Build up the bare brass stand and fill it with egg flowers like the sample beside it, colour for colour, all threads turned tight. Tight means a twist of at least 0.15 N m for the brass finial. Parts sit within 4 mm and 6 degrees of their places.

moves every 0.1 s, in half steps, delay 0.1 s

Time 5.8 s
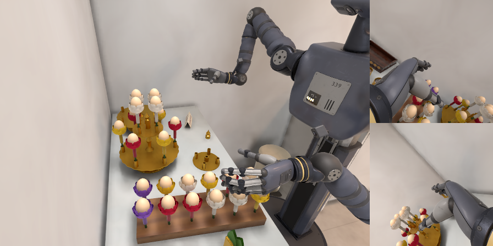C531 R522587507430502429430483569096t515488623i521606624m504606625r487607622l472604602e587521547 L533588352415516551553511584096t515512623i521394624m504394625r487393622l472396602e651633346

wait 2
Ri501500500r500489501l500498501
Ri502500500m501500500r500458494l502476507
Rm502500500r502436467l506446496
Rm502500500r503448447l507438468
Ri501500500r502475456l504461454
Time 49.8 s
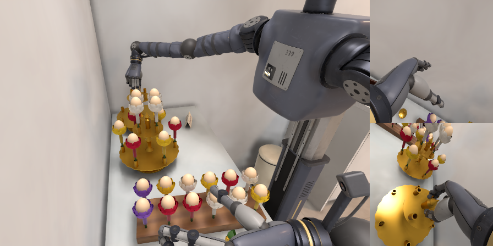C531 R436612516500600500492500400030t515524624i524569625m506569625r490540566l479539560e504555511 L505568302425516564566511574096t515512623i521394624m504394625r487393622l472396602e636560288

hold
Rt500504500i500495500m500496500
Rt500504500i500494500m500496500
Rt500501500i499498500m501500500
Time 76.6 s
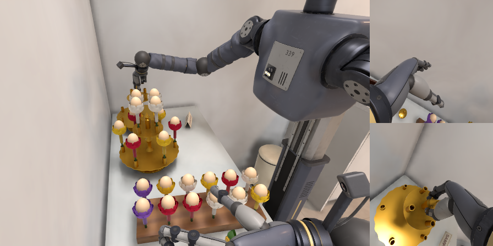C531 R436612516499600500462500593020t515528625i524564626m506563625r490543555l478542551e523577514 L505568302425516564566511574096t515512623i521394624m504394625r487393622l472396602e636560288

Rt500498500i500503500m500503500
R500496500t500497500i500504500m500504500
R500496500t500495500i500507500m500507500r500499501l500499501
R500496500t500487500i500514500m500514500r500499502l500500503
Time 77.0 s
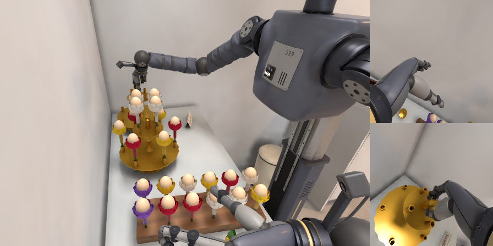C531 R436612516499600500462500593025t514525625i524566626m506565626r490543555l478542551e523576514 L505568302425516564566511574096t515512623i521394624m504394625r487393622l472396602e636560288

R502496499t501481500i500520500m500520500r500498506l501498505
Rt501479500i500521500m500521500r500499504l500499503
Rt501486499r500498507l501498505
Rr500499505
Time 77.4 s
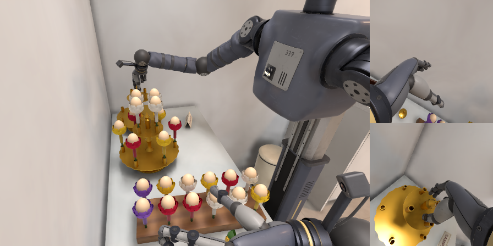C531 R436611516499600500462500593064t515507625i524586626m506586626r490541560l478540555e523576514 L505568302425516564566511574096t515512623i521394624m504394625r487393622l472396602e636560288

Rl501499503
Rr500500502l500500502
Re497476518
Re495456531
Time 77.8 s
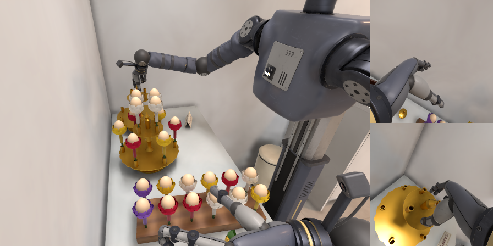C531 R436611516499600500462500593077t515501624i524593626m506593626r490540565l479539559e523576514 L505568302425516564566511574096t515512623i521394624m504394625r487393622l472396602e636560288

R499498503e494448534
Re492450530
Re492452526
Re492454521
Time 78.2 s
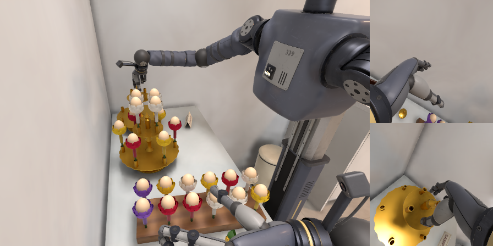C531 R436611516499600500462500593078t515500624i524593626m506593626r490540566l478539560e522566521 L505568302425516564566511574096t515512623i521394624m504394625r487393622l472396602e636560288

Re491454517
Re492456514
Re491458512
Re492462510
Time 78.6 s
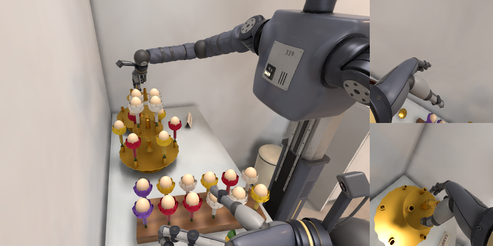C531 R436611516499600500462500593078t515500624i524593626m506593626r490540566l478539560e520556525 L505568302425516564566511574096t515512623i521394624m504394625r487393622l472396602e636560288

Re490464506
Re491466505
Re493470504
Re492470502
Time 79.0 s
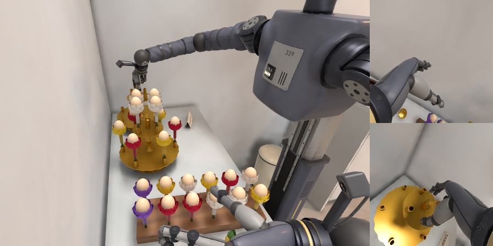C531 R436611516499600500462500593078t515500624i524593626m506593626r490540566l478539560e518549527 L505568302425516564566511574096t515512623i521394624m504394625r487393622l472396602e636560288

Re491472501
R500500500
hold
hold
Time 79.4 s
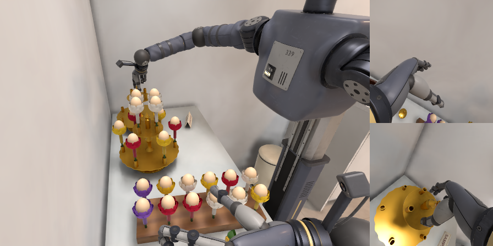C531 R436611516499600500462500593078t515500624i524593626m506593626r490540566l478539560e517543527 L505568302425516564566511574096t515512623i521394624m504394625r487393622l472396602e636560288

hold
R500484500
R502466499e500482504
R503446494502494499500
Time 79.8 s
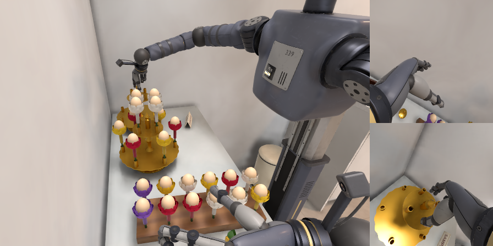C531 R436610517499600500462500593078t515500624i524593626m506593626r490540566l478539560e517543527 L505568302425516564566511574096t515512623i521394624m504394625r487393622l472396602e636560288

R508434486502486499500
R518428464504478500500
R528430442505470501500
R534438424505466501500
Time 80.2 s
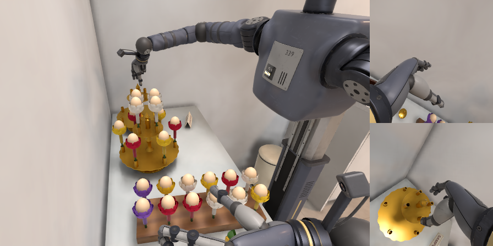C531 R438595511499600502451498587078t515500624i524593626m506593626r490540566l478539560e520538530 L505568302425516564566511574096t515512623i521394624m504394625r487393622l472396602e636560288

R538446415507468500500
R539450409507468500500
R538456408505468501500
R538462408505468501500
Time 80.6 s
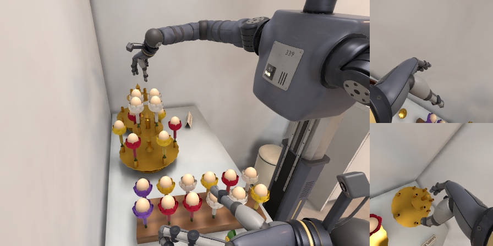C531 R447583493497600507431493572078t515500624i524593626m506593626r490540566l478539560e521536531 L505568302425516564566511574096t515512623i521394624m504394625r487393622l472396602e636560288

R539462405505468501500e475494485
R541466404505466501500e472498480
R538470403504464502500e468504473
R536476404504464502500e463504469
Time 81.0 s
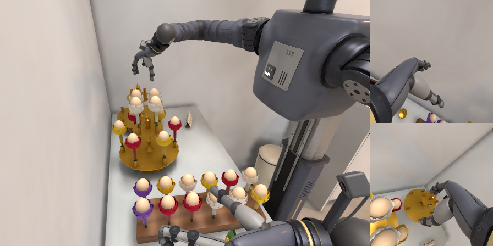C531 R455575472493599510416488552078t515500624i524593626m506593626r490540566l478539560e516536527 L505568302425516564566511574096t515512623i521394624m504394625r487393622l472396602e636560288

R535480405505464504500e459502466
R535486405505464504500
R534492408505464504500
R531500412503464505500
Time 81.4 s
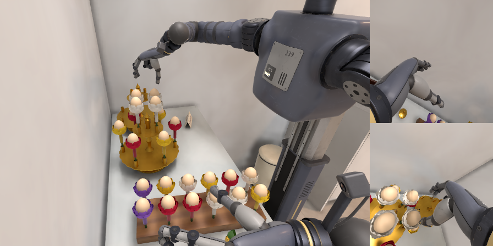C531 R462571451486598511405484527078t515500624i524593626m506593626r490540566l478539560e507537520 L505568302425516564566510574096t515512623i521394624m504394625r487393622l472396602e636560288

R530506413503464505500
R528512414503464505500
R526518415501464506500
R524526419502464508500e475514457
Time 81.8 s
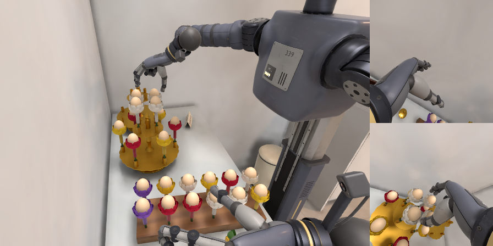C531 R468573432479597510402479500078t515500624i524593626m506593626r490540566l478539560e499540509 L505568302425516564566511574096t515512623i521394624m504394625r487393622l472396602e636560288

R525534420502464508500e477516458
R526540422501462506500e483522459
R524544423501462506500e487528461
R522548424500464507500e489530462
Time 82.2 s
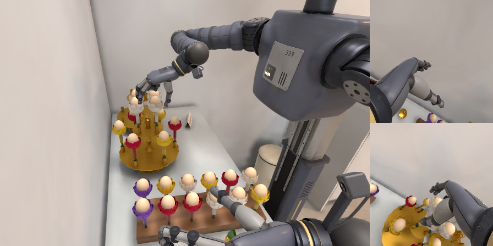C531 R473580415472596505407474473078t515500624i524593626m506593626r490540566l478539560e494544500 L505568302425516564566511574096t515512623i521394624m504394625r487393622l472396602e636560288

R524554423499464505500e492534463
R526556422497464506500e494534462
R526560422498464508500
R527564424498464508500
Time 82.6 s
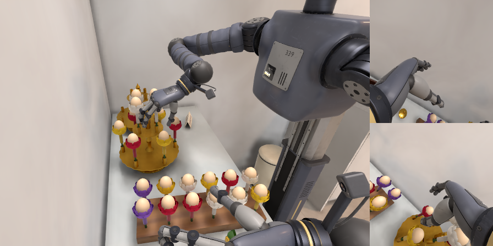C531 R477590399468595497417470452078t515500624i524593626m506593626r490540566l478539560e491551491 L505568302425516564566511574096t515512623i521394624m504394625r487393622l472396602e636560288

R528568425497464506500
R528572430497464506500e504534467
R525574436497466506500e504530472
R520572451496468505500e509530481
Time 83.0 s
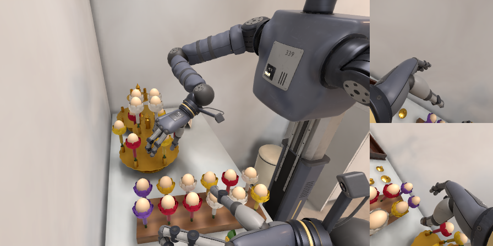C531 R483605383464593487435466432078t515500624i524593626m506593626r490540566l478539560e491559483 L505568302425516564566510574096t515512623i521394624m504394625r487393622l472396602e636560288

R515568466498474504500e510528489
R508556482498480504500e511522498
R502542492497486502500e509516504
R500524500
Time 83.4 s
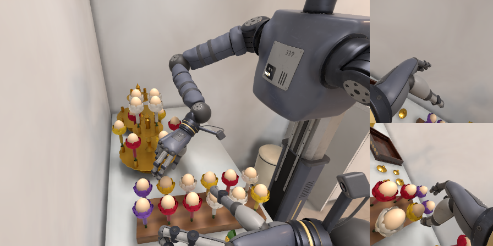C531 R487620373465591478452462421078t515500624i524593626m506593626r490540566l478539560e493565479 L505568302425516564566510574096t515512623i521394624m504394625r487393622l472396602e636560288

R500506500500498500500
hold
hold
hold
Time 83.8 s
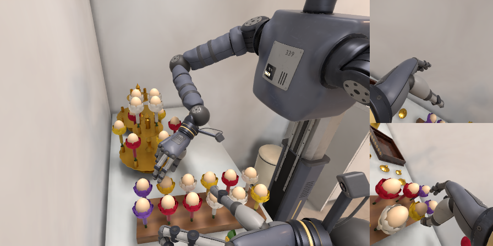C531 R487622373465591477454462420078t515500624i524593626m506593626r490540566l478539560e494566480 L505568302425516564566511574096t515512623i521394624m504394625r487393622l472396602e636560288

hold
R498500501
hold
hold
R500498500
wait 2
R498522501498500501500t500506500i500497499m500495499
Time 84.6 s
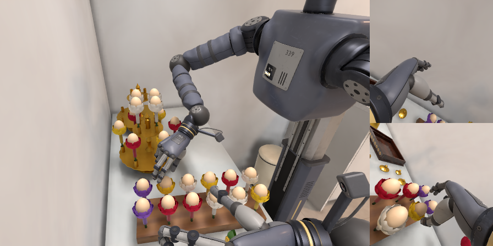C531 R487622373465591477454462420078t515500624i524593626m506593626r490540566l478539560e494566480 L505568302425516564566511574096t515512623i521394624m504394625r487393622l472396602e636560288

R498544501
R501552502t500506500i500496500m500495500
R500546500t500506500i500494500m500495500
R500536500t500506500i500494500m500495500e509516495
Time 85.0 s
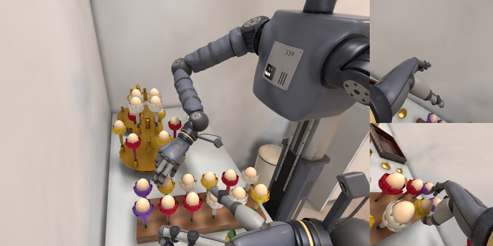C531 R486629373465591477454461420068t515506624i524590625m506588625r490540566l478539560e496570480 L505568302425516564566511574096t515512623i521394624m504394625r487393622l472396602e636560288

R500526500i500495500m500495500e504510495
R500516500t500505500i500494500m500495500e502506496
R503508501t499504500i500495500m500495500
R503502501t499504500i500499500m500495500
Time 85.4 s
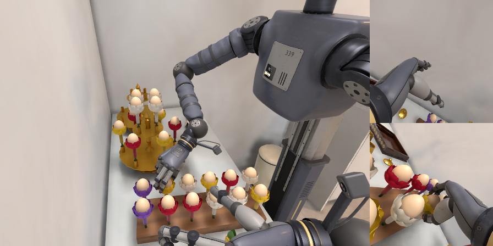C531 R486635373465591477454461420056t516512624i524583625m506582625r490540566l478539560e498573479 L505568302425516564566510574096t515512623i521394624m504394625r487393622l472396602e636560288

Rt500500501m500500501
Rt501505500i500497500m500499500r500500499l501500499
Rm500498499r500500497l501500497
Rt501506499i499496500m500497499
Ri499496500m500497499r500500497
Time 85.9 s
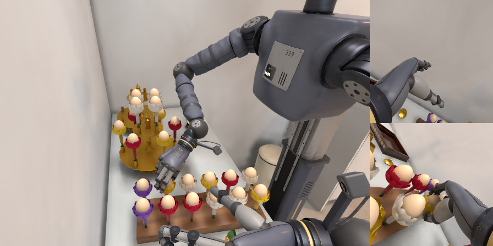C531 R486635373465590476454461420053t515513625i524582625m506580625r490540565l479539559e498573479 L505568302425516564566511574096t515512623i521394624m504394625r487393622l472396602e636560288

Rr500500497l500500498
Rl500500498
Rr500501498l500501498
hold
R500496500
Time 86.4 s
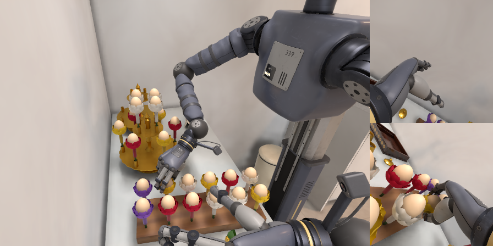C531 R486635373465591477454461420052t515514624i523581625m506580625r490540560l479540555e498573479 L505568302425516564566511574096t515512623i521394624m504394625r487393622l472396602e636560288

R500480500t500505500r499501499l500501499
R498456501
R497432502500502500500e481466507
R491416505500504500500e476454507
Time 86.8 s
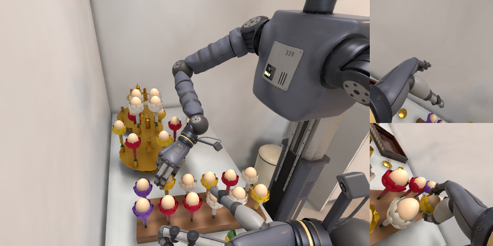C531 R486629374465591477454461420051t515514624i523581625m506579625r490541559l478541554e497571480 L505568302425516564566511574096t515512623i521394624m504394625r487393622l472396602e636560288

R480406514500508500500e477446516
R468404524500508500500e480440526
R458410534500508500500t500506500i500496500m500497500e484436535
R452414540500510500500e489438541
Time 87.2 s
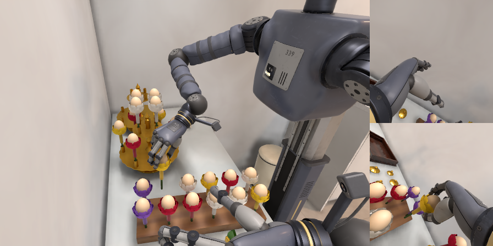C531 R482612376464591478450461423051t515514624i523581625m506579625r490541559l478541554e492560483 L505568302425516564566510574096t515512623i521394624m504394625r487393622l472396602e636560288

R446418546500510500500e496436544
R442422548500510500500
R439428550500510500500
R438430553500512500500
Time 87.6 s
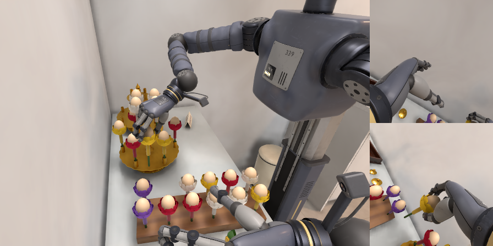C531 R469592388462591481444461427050t515514625i524580626m506578625r490541559l478541554e491547493 L505568302425516564566511574096t515512623i521394624m504394625r487393622l472396602e636560288

R439434557500512500500
R438438560500512500500e520448549
R437446567500514500500
R438450572500514500500
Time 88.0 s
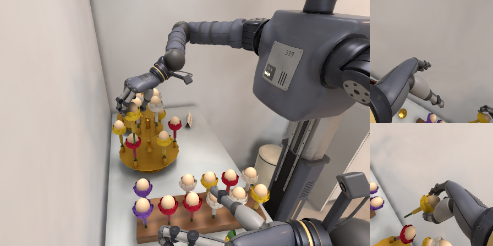C531 R456578400460590484438461432049t515515625i524580626m506578625r490541559l478541554e495536504 L505568302425516564566511574096t515512623i521394624m504394625r487393622l472396602e636560288

R441458577501514502500
R444466582501514502500
R448476589500516500500e538482549
R454484595500516500500e543488549
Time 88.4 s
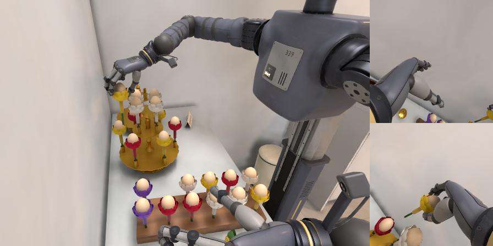C531 R443570418459590489431461439049t515515625i524579626m506578625r490541559l478541554e502530514 L505568302425516564566510574096t515512623i521394624m504394625r487393622l472396602e636560288

R461494600500514500500e546496550
R470504602500514500500t500506499i500496500m500497500e550500549
R477510602500514500500e554502545
R481518602500514500500e554502545
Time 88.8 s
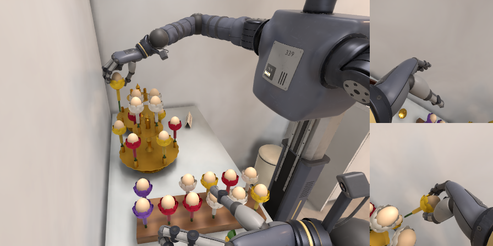C531 R435569440458590493424461448048t515515625i524579626m506578625r490541559l478541554e512529525 L505568302425516564566511574096t515512623i521394624m504394625r487393622l472396602e636560288

R488528602500512500500
R496534600502512499500
R504542597502514499500
R512550591501514502500
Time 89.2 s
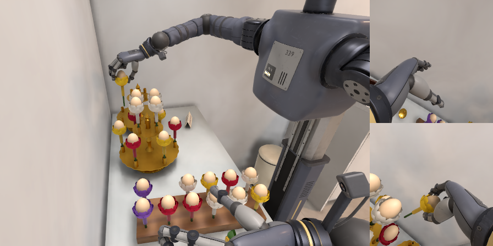C531 R434576462458591498420461455048t515515624i524579626m506577625r490541559l478541554e524530533 L505568302425516564566511574096t515512623i521394624m504394625r487393622l472396602e636560288

R519560584500512500500
R527566577500512500500
R528574567500512500500
R529580553500510500500
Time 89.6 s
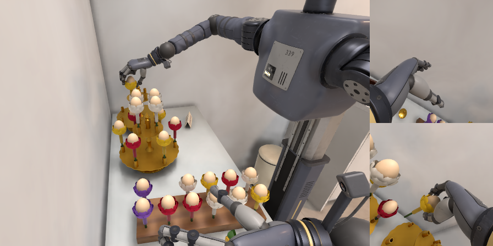C531 R438589480457590502416461463047t515516624i524578626m506577625r490541559l478541554e536531539 L505568302425516564566511574096t515512623i521394624m504394625r487393622l472396602e636560288

R522576538500510500500
R517568525500508500500
R509554511500506500500
R505540504
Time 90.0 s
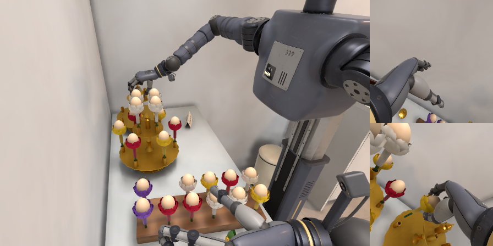C531 R443605487458591504414461468047t515516624i524578626m506577625r490541559l478541554e538531539 L505568302425516564566511574096t515512623i521394624m504394625r487393622l472396602e636560288

R501522502
hold
hold
hold
R505504497505500497500
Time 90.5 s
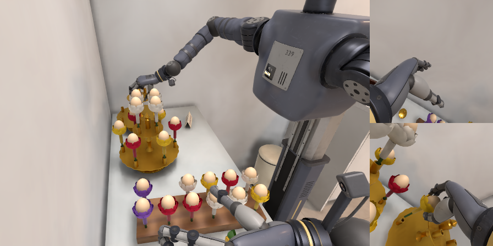C531 R443609488458590505413461469047t515516624i524578626m506577625r490541559l478541554e536533539 L505568302425516564566511574096t515512623i521394624m504394625r487393622l472396602e636560288

R511512496509500495500
R505516497507500496500
R496518500t501506499i500496499
R492520502
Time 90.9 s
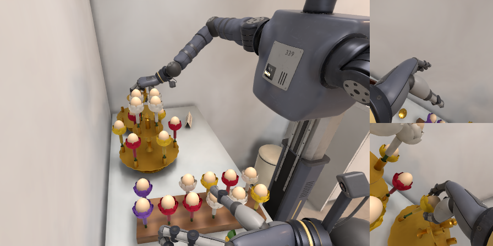C531 R444611487460591508412465467047t515516624i524578626m506577625r490541559l478541554e535533538 L505568302425516564566511574096t515512623i521394624m504394625r487393622l472396602e636560288

R493522504
R497514502
hold
hold
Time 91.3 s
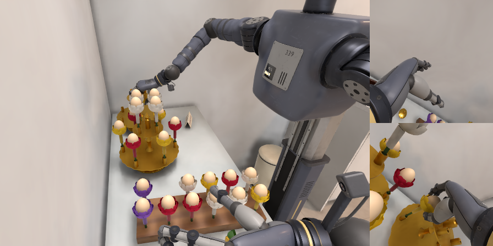C531 R443615488460591509412465467046t515516624i524578625m506577625r490541559l478541554e532534537 L505568302425516564566511574096t515512623i521394624m504394625r487393622l472396602e636560288

hold
hold
R502510499
R502520499
R504522500
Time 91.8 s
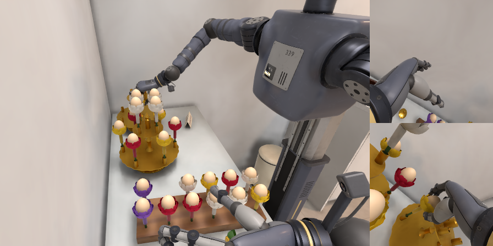C531 R443616488460591509412465467046t515517624i524578625m506577625r490541559l478541554e532535537 L505568302425516564566511574096t515512623i521394624m504394625r487393622l472396602e636560288

R506516499
R504508500
hold
hold
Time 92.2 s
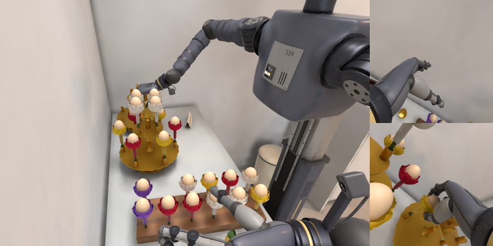C531 R444620487460591508412465467045t515517624i524578625m506576625r490541559l478541554e531536536 L505568302425516564566511574096t515512623i521394624m504394625r487393622l472396602e636560288

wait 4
R503500501
hold
Rt501506500m500497500
R500500500
Rt501504500i500497500m500498500
Rt500501500i500499500m500500499
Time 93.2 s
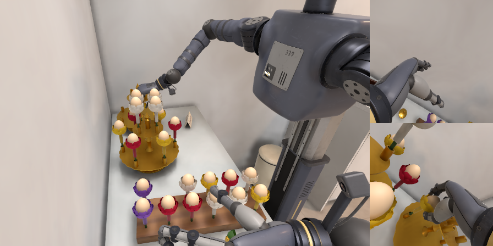C531 R444620488460591508412465467045t516517624i524578625m506576625r490541559l478541554e531536536 L505568302425516564566511574096t515512623i521394624m504394625r487393622l472396602e636560288

Rt500499500i500501500m500501500
Rt500498500i500502500m500503500
Rt500497500i500504500m500504500
Rt500495500i500505500m500505500
Rt500488500i500511500m500512500r500500502l500500502
